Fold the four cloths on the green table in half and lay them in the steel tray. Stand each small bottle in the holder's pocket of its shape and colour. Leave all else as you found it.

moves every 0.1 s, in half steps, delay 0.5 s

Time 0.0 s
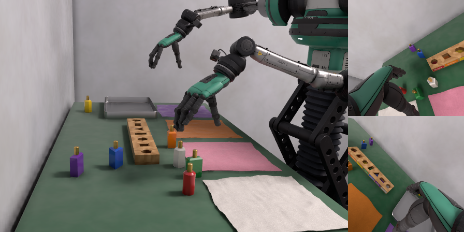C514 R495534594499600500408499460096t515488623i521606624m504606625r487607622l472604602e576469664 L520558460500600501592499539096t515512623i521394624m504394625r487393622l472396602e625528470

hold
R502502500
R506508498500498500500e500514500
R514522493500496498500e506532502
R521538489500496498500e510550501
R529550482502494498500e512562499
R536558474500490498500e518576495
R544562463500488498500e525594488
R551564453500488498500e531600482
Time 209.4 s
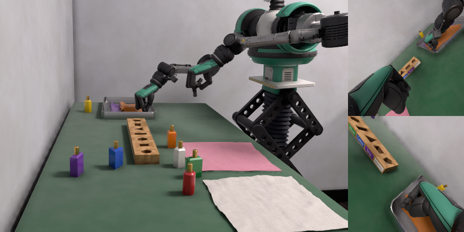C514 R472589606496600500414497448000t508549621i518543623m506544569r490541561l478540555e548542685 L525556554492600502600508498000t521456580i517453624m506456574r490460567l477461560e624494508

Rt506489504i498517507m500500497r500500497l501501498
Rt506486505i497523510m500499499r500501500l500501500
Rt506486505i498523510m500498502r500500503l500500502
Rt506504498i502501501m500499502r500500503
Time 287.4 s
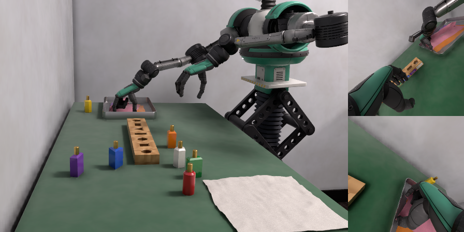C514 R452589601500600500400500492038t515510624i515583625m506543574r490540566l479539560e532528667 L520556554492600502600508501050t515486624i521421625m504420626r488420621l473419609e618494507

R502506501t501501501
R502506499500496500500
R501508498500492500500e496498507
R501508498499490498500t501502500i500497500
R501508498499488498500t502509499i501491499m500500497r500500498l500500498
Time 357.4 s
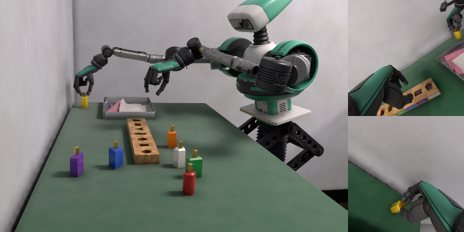C514 R399575640500600500401500486012t515532624i524558625m506560625r490540566l479539560e505533665 L485556559475597497594525522015t515474624i515433625m506457574r490460566l478461560e578529503

Rt501508498i499498499m499497498r500500498l500500498
Rt501510497i499499498r500500497
Rt501507499l501500497
Rt501506498i499496498m500496498r500500497
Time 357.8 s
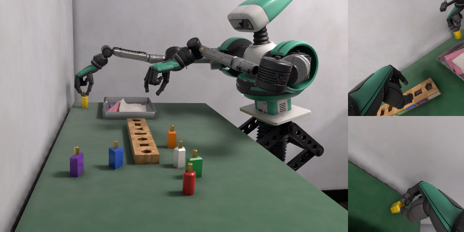C514 R399575640500600500401500486006t515534624i524555626m507555626r490540566l479539560e505533665 L485556559475597497594525522015t515474624i515433625m506457574r490460566l478461560e578529503

Rr500500497l501501498
Rt500506498r500500497l500500498
Rt500507498r500500497l500500498
R502494501r500500497l500500498
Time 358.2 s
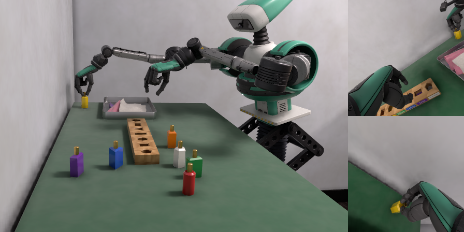C514 R399575640500600500401500486005t515535624i524554626m506555625r490540564l479539558e505533665 L485556559475597497594525522015t515474624i515433625m506457574r490460566l478461560e578529503

R502488501l500501498
R502482501t500508498m500496498r500501498l500501498
R504474499
R509468499m500495498l500501499
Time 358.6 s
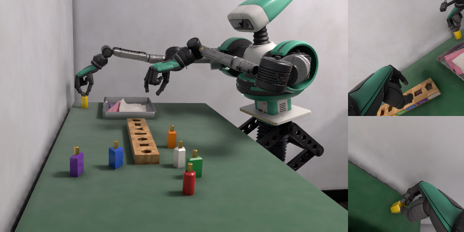C514 R399575640500600500401500486005t515535624i523554625m506555625r490540561l479540555e505533665 L485556559475597497594525522015t515474624i515433625m506457574r490460566l478461560e578529503

R513464498500498500500t500509498i499496499r499501499l500501499
R518462497500496500500t500509497
R520460496500494500500e500498532
R523460495500494500500i499495498r500501499
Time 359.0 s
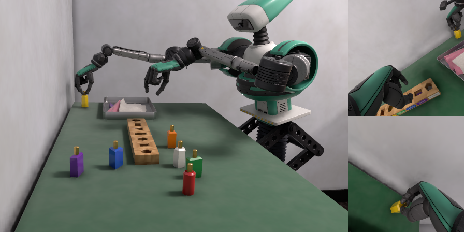C514 R399573640500600500401500486004t515535624i523554625m506555625r490540558l479540553e505533666 L485556559475597497594525522015t515474624i515433625m506457574r490460566l478461560e578529503

R528462490500494500500
R532468485500492500500
R535476482501492498500
R538482481499490497500
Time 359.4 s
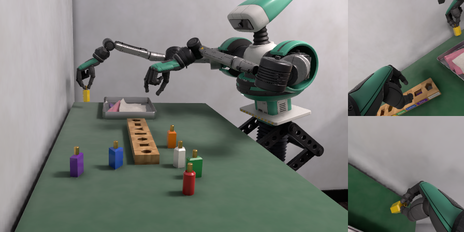C514 R402566640500600500401500485004t515535624i523554625m507555625r490541557l478542552e505533670 L485556559475597497594525522015t515474624i515433625m506457574r490460566l478461560e578529503

R539484477498490499500
R541486478500490500500
R541488478501490498500
R537488478501490498500
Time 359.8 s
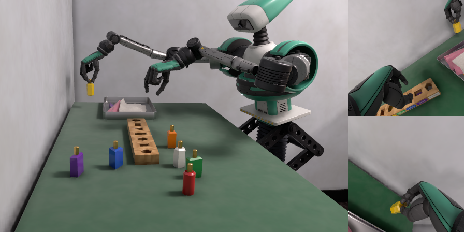C514 R407558637499600500402499480004t515535624i523554625m507555625r490542556l478542551e505534677 L485556559475597497594525522015t515474624i515433625m506457574r490460566l478461560e578529503

R529490482500492500500
R518494489
hold
hold
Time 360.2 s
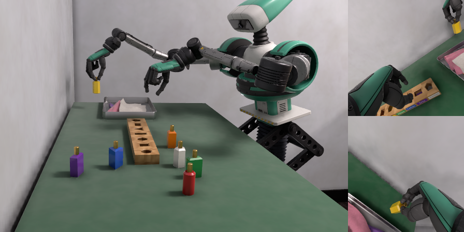C514 R416555633499600500404499473004t515535624i524554625m507555625r490542556l478542551e506537682 L485556559475597497594525522015t515474624i515433625m506457574r490460566l478461560e578529503

hold
B500501500
B500506496
B501517490
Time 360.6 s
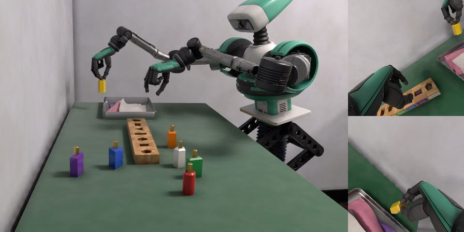C514 R422553629499600500405500468004t515535624i524554625m507555625r490542556l478542551e507538685 L485556559475597497594525522015t515474624i515433625m506457574r490460566l478461560e578529503

B502530483
B502542477
B503551472
B504558467
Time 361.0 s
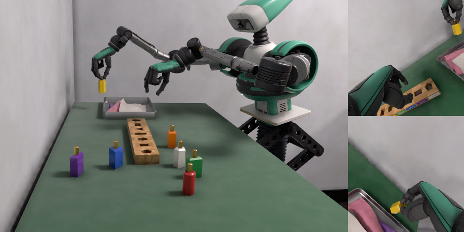C514 R422553629500600500405500468004t515535624i524554625m507555625r490542556l478542551e507538684 L485556559475597497594525522015t515474624i515433625m506457574r490460566l478461560e577529502

B505562464
B505564463
Ri499497499m499494497r500501499 B505564464
B504561466
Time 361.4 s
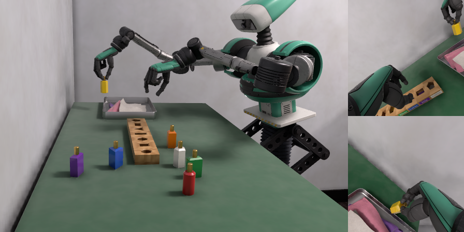C514 R425553628500600500404500472004t515535624i524554625m507555625r490542556l478542551e513538678 L486556554475597498595525518015t515474624i515433625m506457574r490460566l478461560e575529494

B504555469
B503547473
B502537479
B501525485
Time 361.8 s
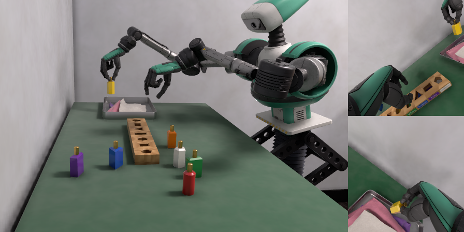C514 R434553621500600500402500483004t515535624i524554625m507555625r490542556l478542551e527538663 L486556542475597501597525508015t515474624i515433625m506457574r490460566l478461560e569529473

B501513492
hold
hold
hold
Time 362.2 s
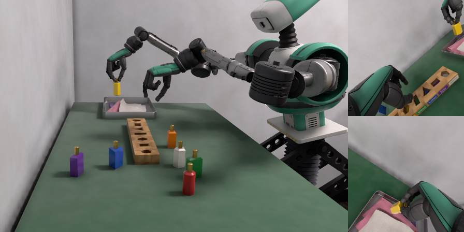C514 R441553614500600501400500492004t515535624i523554625m506554625r490543556l478542551e537538648 L486556531475597504597525499015t515474624i515433625m506457574r490460566l478461560e562529455

hold
hold
hold
hold
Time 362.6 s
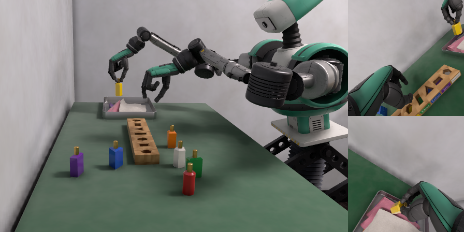C514 R443553613500600501400500495004t515535624i523554625m506554625r490543556l478542551e540538644 L486556528475597504597525496015t515474624i515433625m506457574r490460566l478461560e559529450

hold
Lt500501500i500497500m500500501
Lt500510502i500487502m499500513
Lt500524502i502475502m498484536
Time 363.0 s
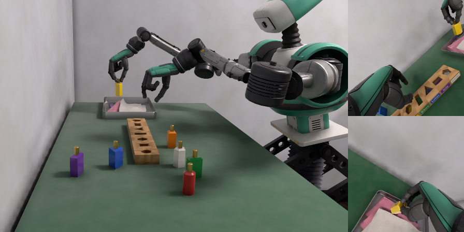C514 R443553613500600500400500495004t515535624i523554625m506554625r490543556l478542551e540538644 L486556529475597504597525496015t515474624i515433625m506457574r490460566l478461560e559529450

Lt500531500i506469499m498453547
Lt500528497i505476497m499441535
Li506487497m502459514
Lm502477501
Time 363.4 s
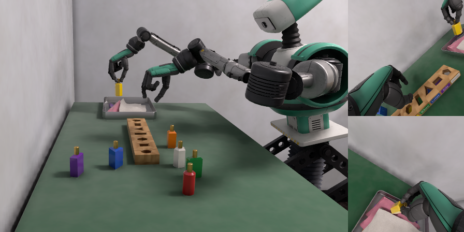C514 R443553614500600500400500495004t515535624i523554625m506554625r490543556l478542551e540538644 L485556529475597504597525496015t515474624i515432625m506457574r490460566l478461560e559529450

hold
hold
R507498486500496500500 L497498486500500498500t500495501i500501500m500500499
R513500471500492500500 L493498472498500494500t500489501i500507501m500507500
